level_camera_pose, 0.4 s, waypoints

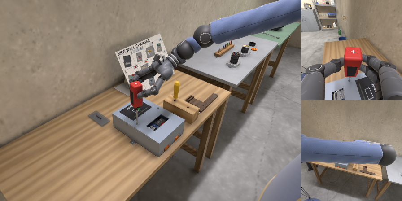R -44 509 742, -75 51 -43, -50 -2 86, 35, tips 0 -29 175, 15 29 178, -15 29 177. Base. Camera 790, 1 60 80, 100 -2 0
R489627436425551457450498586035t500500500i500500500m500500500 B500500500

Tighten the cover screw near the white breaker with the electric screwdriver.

R489629436425551458450499586020t500531487i500472490m500474491
